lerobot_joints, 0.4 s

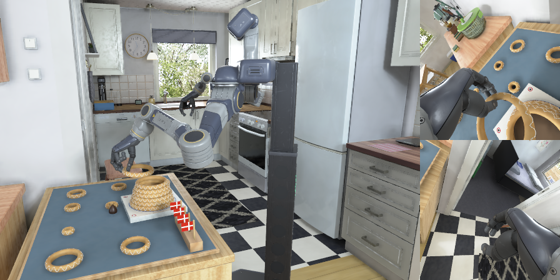R joints 86 81 -69 102 84 -75 1, 457 -385 291, 1 0 -100, 98 20 1, 23, tips 15 28 124, 24 66 125, 6 65 125, -10 40 66, -22 39 59. L joints 81 67 -88 118 40 -79 54, 450 328 183, 0 1 -100, -94 -33 -1, 8, tips 15 -36 124, 24 -58 125, 7 -59 125, -10 -43 55, -22 -42 51. Torso joints 639. Base. Camera -175 1310 547, 27 -94 -22, -96 -28 -1
{"right_j1.pos": 86.3, "right_j2.pos": 80.5, "right_j3.pos": -69.2, "right_j4.pos": 102.2, "right_j5.pos": 83.7, "right_j6.pos": -74.7, "right_j7.pos": 1.2, "right_grip.pos": 24, "right_thumb_x.pos": 14.8, "right_thumb_y.pos": 27.7, "right_thumb_z.pos": 124.4, "right_index_x.pos": 23.7, "right_index_y.pos": 65.9, "right_index_z.pos": 124.9, "right_middle_x.pos": 6.4, "right_middle_y.pos": 65.5, "right_middle_z.pos": 125.0, "right_ring_x.pos": -9.7, "right_ring_y.pos": 39.9, "right_ring_z.pos": 65.7, "right_little_x.pos": -21.6, "right_little_y.pos": 38.7, "right_little_z.pos": 59.5, "left_j1.pos": 80.6, "left_j2.pos": 67.1, "left_j3.pos": -88.4, "left_j4.pos": 117.7, "left_j5.pos": 39.9, "left_j6.pos": -79.4, "left_j7.pos": 53.5, "left_grip.pos": 8, "left_thumb_x.pos": 15.0, "left_thumb_y.pos": -35.8, "left_thumb_z.pos": 124.2, "left_index_x.pos": 24.2, "left_index_y.pos": -58.3, "left_index_z.pos": 125.2, "left_middle_x.pos": 6.7, "left_middle_y.pos": -59.0, "left_middle_z.pos": 125.0, "left_ring_x.pos": -10.0, "left_ring_y.pos": -43.4, "left_ring_z.pos": 55.3, "left_little_x.pos": -22.0, "left_little_y.pos": -42.1, "left_little_z.pos": 50.5, "t1.pos": 638.8, "forward.pos": 0.0, "left.pos": 0.0, "turn_left.pos": 0.0}

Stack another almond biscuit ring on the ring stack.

{"right_j1.pos": 86.3, "right_j2.pos": 80.6, "right_j3.pos": -69.2, "right_j4.pos": 102.2, "right_j5.pos": 83.7, "right_j6.pos": -74.7, "right_j7.pos": 1.2, "right_grip.pos": 24, "right_thumb_x.pos": 14.7, "right_thumb_y.pos": 27.8, "right_thumb_z.pos": 124.4, "right_index_x.pos": 23.6, "right_index_y.pos": 66.0, "right_index_z.pos": 124.9, "right_middle_x.pos": 6.3, "right_middle_y.pos": 65.5, "right_middle_z.pos": 125.0, "right_ring_x.pos": -9.8, "right_ring_y.pos": 40.1, "right_ring_z.pos": 65.1, "right_little_x.pos": -21.4, "right_little_y.pos": 38.6, "right_little_z.pos": 59.5, "left_j1.pos": 79.1, "left_j2.pos": 63.8, "left_j3.pos": -93.7, "left_j4.pos": 124.8, "left_j5.pos": 33.0, "left_j6.pos": -85.2, "left_j7.pos": 62.2, "left_grip.pos": 0, "left_thumb_x.pos": 17.9, "left_thumb_y.pos": -58.4, "left_thumb_z.pos": 114.9, "left_index_x.pos": 21.8, "left_index_y.pos": -46.9, "left_index_z.pos": 120.7, "left_middle_x.pos": 5.8, "left_middle_y.pos": -48.4, "left_middle_z.pos": 120.1, "left_ring_x.pos": -10.1, "left_ring_y.pos": -43.6, "left_ring_z.pos": 55.2, "left_little_x.pos": -21.5, "left_little_y.pos": -41.7, "left_little_z.pos": 50.7, "t1.pos": 638.6, "forward.pos": 0.0, "left.pos": 0.1, "turn_left.pos": 0.0}
